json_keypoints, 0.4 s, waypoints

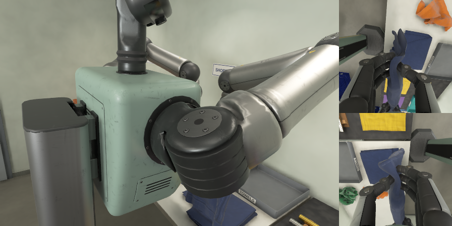R 414 13 315, 1 -1 -100, -100 -9 -1, 6, tips 0 -10 143, 23 10 145, 0 13 146, -23 10 145. L 396 198 316, 0 0 -100, 100 9 0, 6, tips 0 9 142, 23 -10 145, 0 -15 146, -23 -11 145. Base. Camera -146 -451 722, 54 79 -30, 84 -55 5
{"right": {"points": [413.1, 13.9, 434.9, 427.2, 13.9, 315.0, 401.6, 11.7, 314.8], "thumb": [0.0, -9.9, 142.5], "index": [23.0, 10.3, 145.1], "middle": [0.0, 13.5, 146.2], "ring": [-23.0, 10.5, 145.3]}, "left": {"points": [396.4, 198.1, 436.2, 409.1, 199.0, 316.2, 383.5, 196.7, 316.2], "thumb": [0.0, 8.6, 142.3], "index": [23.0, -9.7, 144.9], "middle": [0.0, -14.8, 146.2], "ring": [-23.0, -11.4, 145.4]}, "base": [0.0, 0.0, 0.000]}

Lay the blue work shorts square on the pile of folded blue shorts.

{"right": {"points": [413.0, 13.6, 429.7, 424.6, 13.3, 309.8, 403.7, 11.5, 309.6], "thumb": [0.0, -0.1, 138.2], "index": [23.0, 6.5, 143.8], "middle": [0.0, 6.0, 143.8], "ring": [-23.0, 5.8, 143.5]}, "left": {"points": [395.7, 198.4, 430.9, 405.7, 199.0, 310.9, 385.7, 197.3, 310.9], "thumb": [0.0, -0.2, 138.6], "index": [23.0, -5.8, 143.4], "middle": [0.0, -7.2, 143.5], "ring": [-23.0, -6.1, 143.4]}, "base": [0.0, 0.2, 0.000]}
